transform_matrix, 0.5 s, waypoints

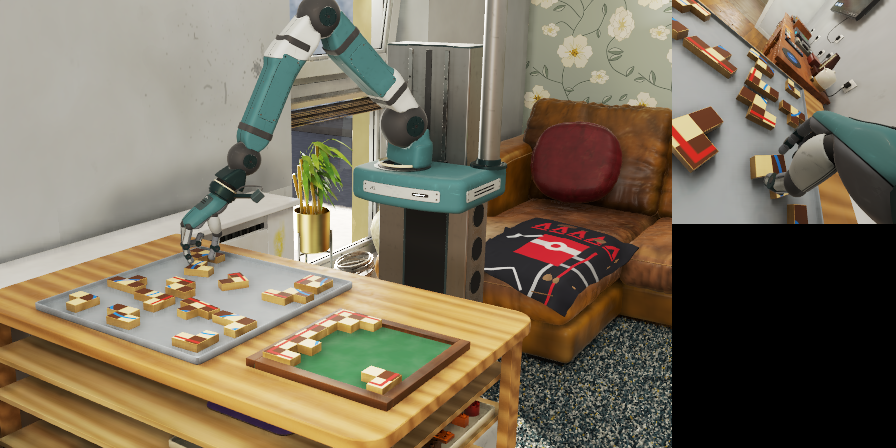R 535 -231 47, -2 -6 -100, 92 -39 1, 20, tips 15 21 124, 16 70 125, 6 43 74. Base. Camera 1786 1024 610, -79 -56 -27, -58 82 0
matrix: 0.386 0.922 -0.017 0.535 0.921 -0.386 -0.057 -0.231 -0.059 0.007 -0.998 0.047; gripper: 0.020; thumb: 0.015 0.021 0.124; index: 0.016 0.070 0.125; middle: 0.006 0.043 0.074
base: 0.000 0.000 0.000

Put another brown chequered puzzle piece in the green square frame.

matrix: -0.182 0.976 0.122 0.534 0.812 0.219 -0.541 -0.222 -0.554 0.000 -0.832 0.045; gripper: 0.021; thumb: 0.015 0.022 0.124; index: 0.015 0.072 0.125
